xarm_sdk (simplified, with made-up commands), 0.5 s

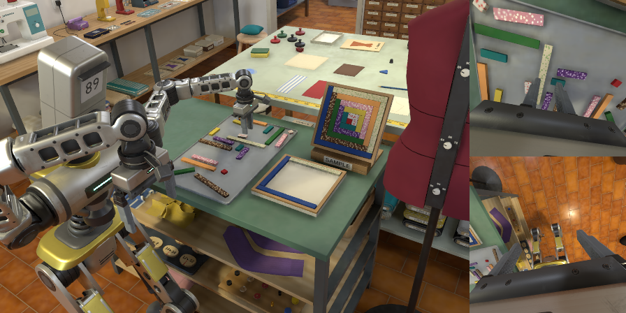R 394 -86 369, 0 0 -100, 0 -100 0, 110. L 120 669 87, 1 0 -100, 3 -100 0, 29. Base. Camera 941 -502 927, -50 66 -56, 82 56 -8
right.set_servo_cartesian([394.4, -85.7, 369.2, 180.0, 0.0, 0.0])
right.set_gripper_position(850)
left.set_servo_cartesian([119.6, 669.4, 86.9, -180.0, -0.4, 1.5])
left.set_gripper_position(228)
base.move(0.0, 0.0, 0.0)

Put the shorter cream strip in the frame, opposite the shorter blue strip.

left.set_servo_cartesian([74.0, 674.5, 85.1, -180.2, -0.1, 1.9])
base.move(-0.1, 0.0, 0.0)
